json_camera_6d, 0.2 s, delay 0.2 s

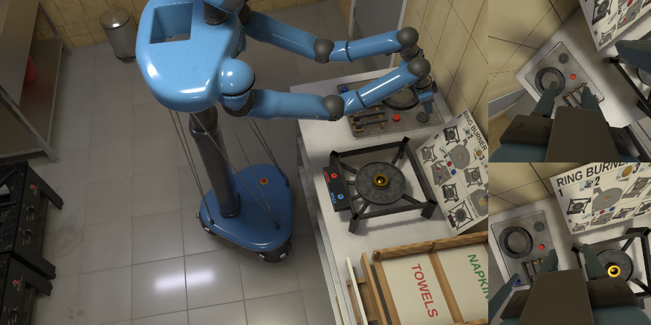R 696 -219 1702, 43 46 77, 6 84 -54, 50. L 675 -341 1771, 40 48 78, -63 77 -15, 50. Base. Camera 1716, -12 -54 -83
{"right": {"position": [0.696, -0.219, 1.702], "rotation": [0.901, -0.279, -0.333, 0.061, 0.841, -0.538], "gripper": 0.050}, "left": {"position": [0.675, -0.341, 1.771], "rotation": [0.669, 0.432, -0.605, -0.627, 0.766, -0.146], "gripper": 0.050}, "base": [0.000, 0.000, 0.000]}

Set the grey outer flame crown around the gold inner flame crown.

{"right": {"position": [0.697, -0.222, 1.704], "rotation": [0.901, -0.279, -0.332, 0.062, 0.840, -0.540], "gripper": 0.050}, "left": {"position": [0.676, -0.344, 1.773], "rotation": [0.669, 0.430, -0.606, -0.626, 0.765, -0.149], "gripper": 0.050}, "base": [-0.007, 0.075, 0.063]}
